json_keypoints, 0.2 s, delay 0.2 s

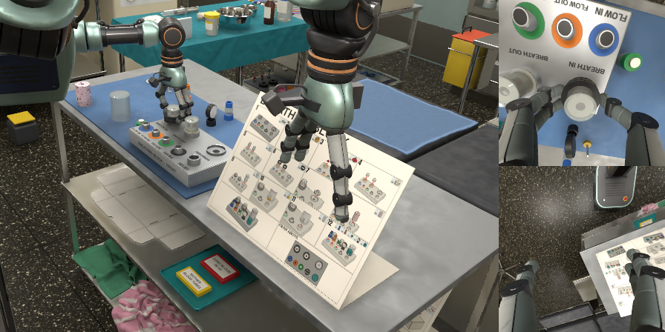R 410 -384 364, 0 0 -100, 0 100 0, 126, tips 0 -75 146, 12 74 147, -12 74 147. L 406 447 80, 1 -1 -100, -49 87 -1, 47, tips 0 32 145, 12 -33 147, -12 -32 146. Base. Camera 99 -913 736, 32 80 -51, 94 -34 6
{"right": {"points": [410.6, -383.5, 484.2, 410.3, -456.6, 364.2, 410.3, -310.5, 364.2], "thumb": [0.0, -74.9, 145.6], "index": [11.5, 73.6, 146.7], "middle": [-11.5, 73.6, 146.7]}, "left": {"points": [405.0, 447.9, 200.4, 389.9, 476.0, 80.0, 422.9, 417.5, 80.9], "thumb": [0.0, 32.0, 145.0], "index": [11.5, -32.8, 146.6], "middle": [-11.5, -31.8, 146.2]}, "base": [0.0, 0.0, 0.000]}

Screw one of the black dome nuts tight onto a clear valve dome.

{"right": {"points": [409.8, -383.8, 484.4, 409.5, -456.8, 364.4, 409.5, -310.7, 364.5]}, "left": {"points": [406.9, 446.6, 200.4, 417.5, 469.8, 80.2, 394.8, 422.3, 80.6], "thumb": [0.0, 15.5, 140.5], "index": [11.5, -18.1, 143.5], "middle": [-11.5, -18.0, 143.2]}}
